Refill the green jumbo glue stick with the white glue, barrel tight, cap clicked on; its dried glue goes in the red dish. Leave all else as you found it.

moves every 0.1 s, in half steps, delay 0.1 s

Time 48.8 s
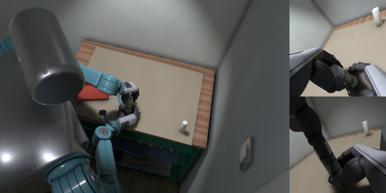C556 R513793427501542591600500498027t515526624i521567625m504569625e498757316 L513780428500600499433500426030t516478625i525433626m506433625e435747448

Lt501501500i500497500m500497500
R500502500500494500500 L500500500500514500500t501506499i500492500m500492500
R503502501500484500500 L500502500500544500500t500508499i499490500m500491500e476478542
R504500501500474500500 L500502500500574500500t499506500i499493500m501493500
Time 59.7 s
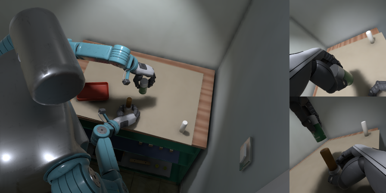C556 R513793428502542591600500497027t516526624i522567625m505569625e503756318 L532765441502600497404501472027t515475624i524433625m506434624e441736459

L522596514499528498500
L508586504499520498500t503473491i498515495m500511495
L500566500t501488497i499506498m500505498
L497544499500504500500t500501500i500499500m500499500
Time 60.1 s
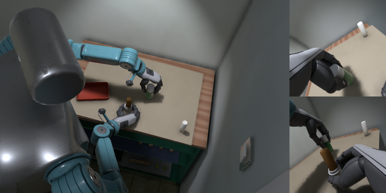C556 R513793428502542591600500498027t516526624i522567625m505569625e503756318 L536783444502600496400502491027t515475624i524433625m506434624e440739457

L499522498t500501500i500499500
Lt500501500i500499500m500499500
Lt500501500i500498500m500498500
Lt500504500i500495500m500496500
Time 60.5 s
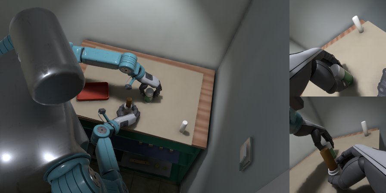C556 R513793428502542591600500498027t516526624i522567625m505569625e503756318 L536787444502600496400502492031t515478624i524431625m506432625e440739456

Lt500509500i500490500m500489500
Lt500507500i500492500m500491500
hold
Lt500501500
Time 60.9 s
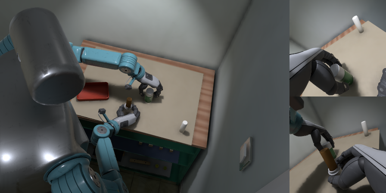C556 R513793428502542591600500498027t516526624i522567625m505569625e503756318 L536787444502600496400502492048t515485624i524422625m506422625e440739456

hold
hold
L500486500
L501450502496498499500
L497420503489498498500t500495500i500504500m501504500
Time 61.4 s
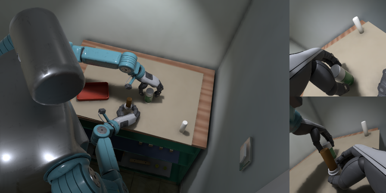C556 R513793428502542591600500498027t516526624i522567625m505569625e503756318 L536783444502600495400502491049t515485624i524421625m506421625e440738458

L487418500480498496500t501494500i499503500m501502500
L474438498471496495500t500499500i500501500m500500501
L453470493456492494500t500497500i500502500m500501500
L437494490442490492500t501487498i500508499m500507499
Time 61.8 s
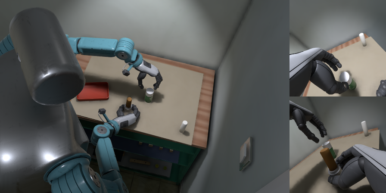C556 R513793428502542591600500498027t516526624i522567625m505569625e503756318 L531770442507596474401503487043t515482624i524424626m506423625e433736462

L428504488436490492500t500500501i500501500m500501500e404500509
L430510486438490491500t500502500i500499500m500500501
L434520480440490491500m500498501
L447530476447490493500t500496500i500505500m500505500
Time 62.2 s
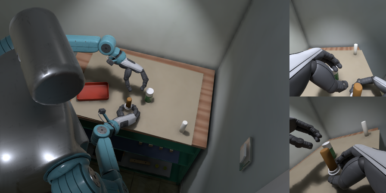C556 R513793428502542591600500498027t516526624i522567625m505569625e503756318 L516771437516574435402502479039t515480624i524426625m506425626e413736462

L470540474462494494500t500496500i500505500
Rt502531488i498478492 L492548469478496497500t500495500i500505500m500505500
L504550467487498498500t500496500i500505500m500505500
L506542473491500499500t500496500i500505500m500505500
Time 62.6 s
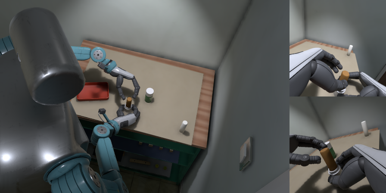C556 R513793428502542591600500498027t516526624i520567625m505569625e503756318 L513780431521559422403501475028t515475624i524432625m506431625e409743455

L504524486t500496500i500505500m500505500
Lt500496500i500505500m500505500
Lt500496500i500505500m500505500
Lt500501500i500505500m500505500
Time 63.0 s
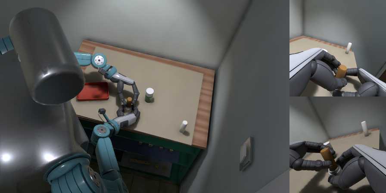C556 R513793428502542591600500498027t516526624i520568625m505569625e503756318 L513783429521557421403500475019t516471625i524438626m506437626e410744453

Li500506500m500500499
Lt500490498i499504499m500504498
R500502500 L498496501t502476493i498508497m499509496
L498482501t503467487i497512494m499514494
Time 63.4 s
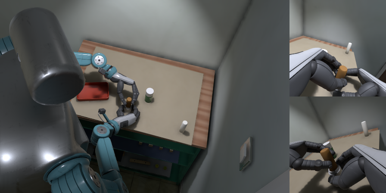C556 R513793428502542591600500498027t515526624i520567625m505569625e503756318 L513783429521558421403500475016t515470624i524440626m506438625e410744453

L500470500i498514494m499515493
R500504500500500500500t500532488 L503464501t505469487i498515494m499517492
L503458503
R499506498 L501458502i497514495
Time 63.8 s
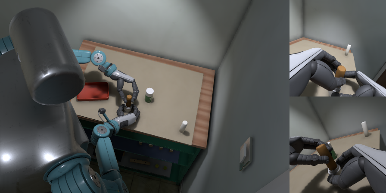C556 R513793428502541591600500498027t518526624i520568625m505568625e503756318 L513778429520558421403500475014t514469624i524441625m506438625e409743455

L501466502
L498488501
L500498500
hold
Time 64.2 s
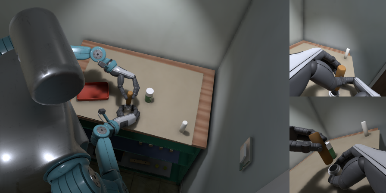C556 R513793428502541591600500498027t515526624i520567625m505569625e503756318 L513772429521558421403500475014t515469624i524441625m505438625e408740457

hold
L477490508523518488500
L455478515546538474500
L444482521557548468500
L439494521558550466500
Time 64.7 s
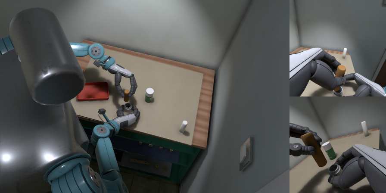C556 R513793428502541591600500498027t515526624i520567625m505569625e503756318 L507770432516572432401516494014t515469624i524441625m505438625e403736461

L437502519558550466500
L433510521558550466500
L431516521559548467500
L431520521559548467500
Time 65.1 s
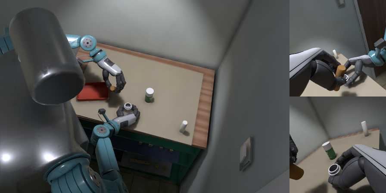C556 R513793428502541591600500498027t515526624i520567625m505569625e503756318 L493771437517591463414532540014t515469624i524441625m505438625e393728463

L429520520559550467500
L429522520559550467500
L429526522559550467500
L433532521557548468500
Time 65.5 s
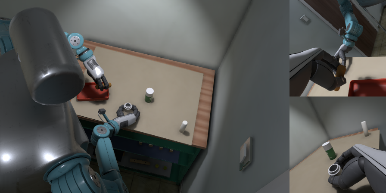C556 R513793428502541591600500498027t515526624i520567625m505569625e503756318 L478776443533594495444523579014t515469624i524441625m505438625e381718463

L446544516549542471500
L461550511541534478500
L479534507525520487500
hold
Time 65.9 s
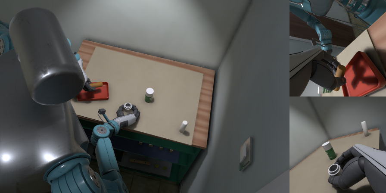C556 R513793428502541591600500498027t515526624i520567625m505569625e503756318 L468785447552585514472502596014t515469624i524441625m505438625e374717457

L500502500502502499500
hold
Lt503471488i497515494m500516493
L500504500
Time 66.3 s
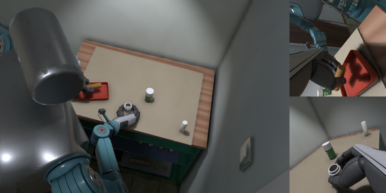C556 R513793428502541591600500498027t515526624i520567625m505569625e503756318 L468785447553584514474500596014t515469624i523441625m505438625e374717457

L501522502499504503500
L503544503497508505500t502477492i499512496m500512495
L503544503t500492498i500504499m500504499
L500532500499502503500t500501500i500499500m499500500
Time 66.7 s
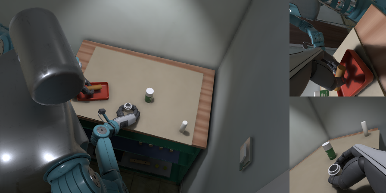C556 R513793428502541591600500498027t515526624i520567625m505569625e503756318 L469791447551585512477500597015t515469624i523441626m507438626e377722457

L497516499t500501500i499499500m499499500
L498510501t501500499i500497500m500498499
Lt501500500i500496501m500497500
Lt501503500i501490501m500494500
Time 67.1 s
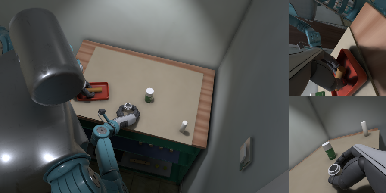C556 R513793427502541591600500498027t515526624i520567625m505569625e503756318 L468793447551585511477501597019t515473625i522441625m506437625e378723456

Lt500503500i501488501m500496500
Li502487501
Lt500500499i503487502
Lt500499500i503487502
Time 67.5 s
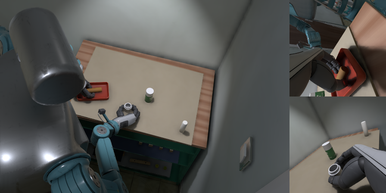C556 R513793427502541591600500498027t515526624i520567625m505569625e503756318 L468794447551585511477501597026t515476625i522438624m506432625e378723456

Li503488502
Li503488502
L499492496i503488503
L499466498i503489503
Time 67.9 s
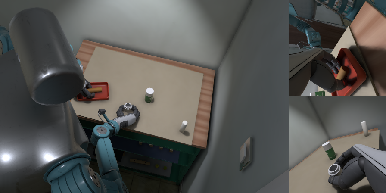C556 R513793427502541591600500498027t515526624i520567625m505569625e503756318 L469793447551585511477501597028t515475624i524432624m506432625e377722457

L515444495497492503500i502496501
L537434485492480509500t500501500i499505499m500498500
L563438474489470512500t500506500i498502499m500494500
L587442464487466513500i498501499
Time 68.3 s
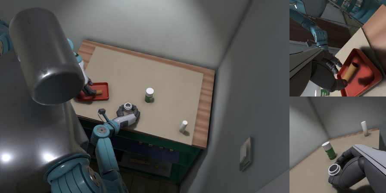C556 R513793427502541591600500498027t515526624i520567625m505569625e503756318 L474782445546588513468503595032t515475624i525426626m506431625e381718462

L602454459486466513500
L611470454487468513500
L615480453489472510500e618600468
L616484455489472510500e626586461
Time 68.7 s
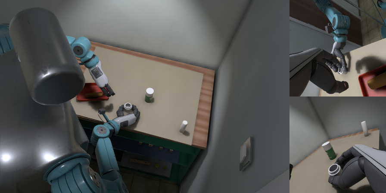C556 R513793428502541591600500498027t515526624i520567625m505569625e503756318 L495774436534593515446506584040t515480625i524426625m506426625e402736459

Re508496504 L616484455489472510500e631564458
L614484455491474510500e631544456
L614484455491474510500i500501500
L614486455491474510500
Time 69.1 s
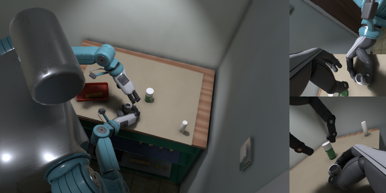C556 R513793428502541591600500498027t515526624i520567625m505569625e504755318 L520771426523596513429507570040t515481625i524426625m506426625e430747450

L614486455489472510500
L613486453489472510500
L613486453491474510500e612464468
L612486456491474510500e607444479
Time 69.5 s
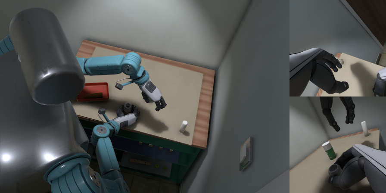C556 R513793427502541591600500498027t515526624i520567625m505569625e504755318 L544768416513599509416506554039t515481625i524426625m506426625e457743440

L611492460491472510500e600444460
L609502459488470508500e594446441
L593516462488474508500e578444450
L569528474490476508500e560446465
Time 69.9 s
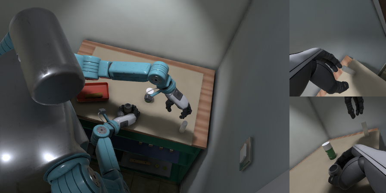C556 R513793427502541591600500498027t515526624i520567625m505569625e504755318 L564766408504600505407502538039t515481625i524426625m506426625e473734433

L540528488493482504500e535464480
L516516499
hold
hold
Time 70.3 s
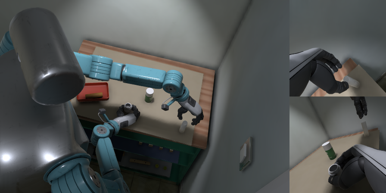C556 R513793427502541591600500498027t515526624i520567625m505569625e504755318 L574771404499600500403499526039t515481625i524426625m506426625e482725427

hold
L500502500
Rm499489496 L500508500t500496500i500503500m500503500
L500532500t500494500i500505500m500505500e501500502
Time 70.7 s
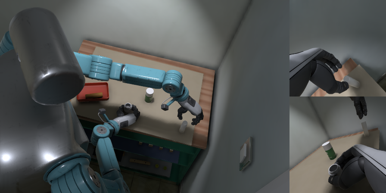C556 R513793427502541591600500498027t515526624i520567625m504569625e504755318 L574771404500600500403500526038t515480625i524427625m506427625e482726427

L500556500i500505500e501498504
L499566503t500495500i500505500m500505500e503496501
L498560501500500500500t500496500i500505500m500505500e505496496
L500536500t500496500i500505500m500505500e503498497
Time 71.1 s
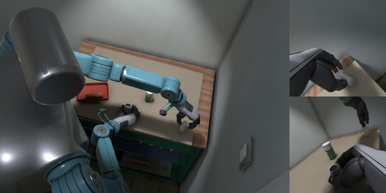C556 R513793428502541591600500498027t514526624i520567625m503569625e504755318 L574784404500600500404500526025t515474625i524433625m506433625e482725427

Lt500495500i500505500m500505500e502500499
Lt500495500i500505500m500505500
Lt500495500i500505500m500505500
L501490502t499501500i500505500m501500500
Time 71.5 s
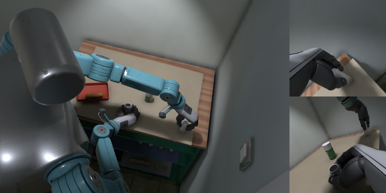C556 R513793428502541591600500498027t514526624i520567625m503569625e504755318 L574785404500600500404500526017t516470625i524439626m506437626e482725427

L501460502500504500500i500506500e503478527
L493432504500510500500t500490498i499503499m500505498e502466548
L472428512500514500500t503474491i498508496m499512495
L446442521500516500500t505463484i497513493m499517492
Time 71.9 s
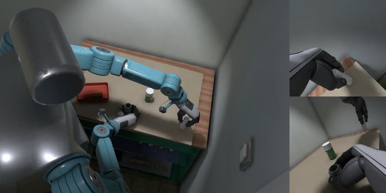C556 R513793427502541591600500498027t514526624i520567625m503569625e504755318 L572774405500600500405500532014t515469625i524442625m506438626e481720436

L414464533498518501500t505463483i497516493m499519491
L390480544499520503500
L379486549501522502500t504465484
L378488550501522502500
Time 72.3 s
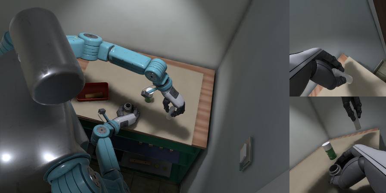C556 R513793428502541591600500498027t514526624i520567625m503569625e504755318 L551767413501600501411500546012t516467624i525443625m508438626e465723456

L377488548499522503500m497520490
Rt501531488i501479493 L379488547499522503500e397482569
L383490546499522503500
L394498542499520503500
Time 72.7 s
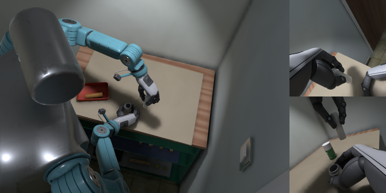C556 R513793427502541591600500498027t514526624i522567625m503569625e504755318 L525765423500600501419500559010t516466624i525443625m503438626e442721470

L424516532498514501500
L456536519
L482548508501502502500t502470486i496513494m502518491
L495548504501502502500t501477491i497510496m503515493
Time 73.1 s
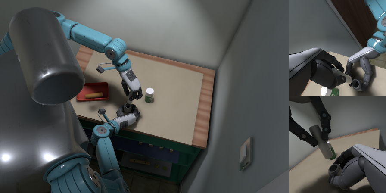C556 R513793427502541591600500498027t514526624i522567625m503569625e504755318 L513771428500600500423500564010t517466624i524443625m503438626e431720473

L500530500t500477491
hold
Lm499515493
hold
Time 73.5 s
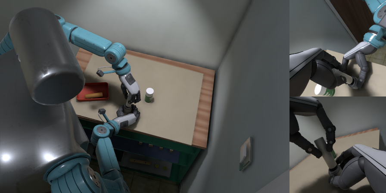C556 R513793427502541591600500498027t514526624i522567625m503569625e504755318 L513775428500600500424500565012t516467624i524443625m507438626e431722472

L500500500501500497500
L494504500503500490500
L490506501504500488500
L492508501501500491500
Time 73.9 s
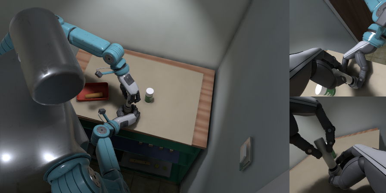C556 R513793427502541591600500498027t514526624i522567625m503569625e504755318 L512776428505600502424502565012t516467624i524443625m505438626e428722473

L498510501
L500516500
L500516500
L500512500
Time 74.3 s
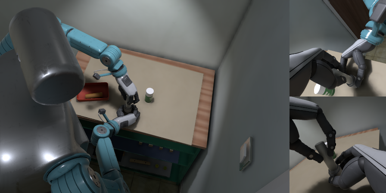C556 R513793427502541591600500498027t514526624i522567625m503569625e504755318 L512778428507600502424504565012t516467624i524443625m505438626e427723472

Rt502532488m501489497 Lt500473488i497512495m500517491
Lt500469486i497513494m500519490
Lt501466484i497515494m500520490
L500506500
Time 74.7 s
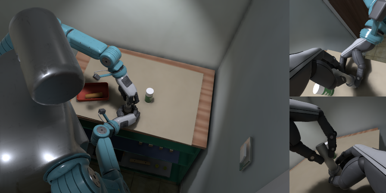C556 R513793427502541591600500498027t514526624i522567625m504569625e504755318 L512779428507600502424504565011t516467624i524444624m507438626e427723472

L500514500
L498522501i496513494
L498528501
L498528501
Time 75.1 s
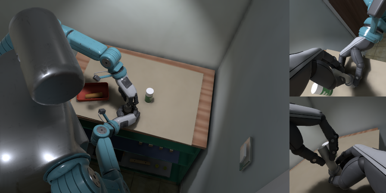C556 R513793427502541591600500498027t514526624i522567625m504569625e504755318 L512782428507600502424504565011t513467624i525445624m509437626e427724471

hold
L499510503t507466484i497511495m496522489
Rt503531488
hold
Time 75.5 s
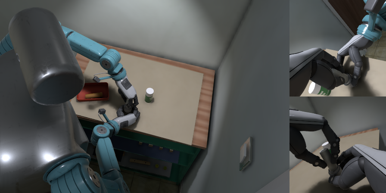C556 R513793427502541591600500497027t514526624i522567625m504569625e504755318 L512783428507600502424504565010t513466624i524446624m503437626e427725471

Lt505476490i497507497m502517492
L501506502t500494498i499501499m503506498
L501502502t498502500i500499500m503499500
L501500502t498502500i501498500m501499500
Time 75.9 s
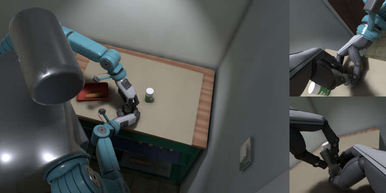C556 R513793427502541591600500498027t514526624i522567625m504569625e504755318 L512783428507600502424504565011t514467624i524445624m503436626e427725471

Lt499502500i501498500m501498500
L501498502t499502500i500497500m500498500
L501490502500496500500t500507500i501491501m501495500
L503462501500486500500t501511500i501483501m501489499
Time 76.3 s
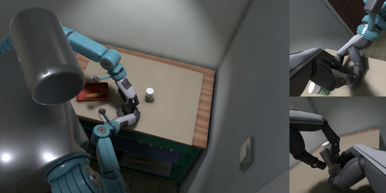C556 R513793428502541591600500498027t515526624i522567625m504569625e504755318 L512782428506600502423504564019t513471624i525441624m504433626e426725471

L503436501499476503500t502515500i499477501m502485499
L508430504499470503500i498484501m501489500
L520440510499466503500t501507500m501496500
L542464524497458503500i499499500
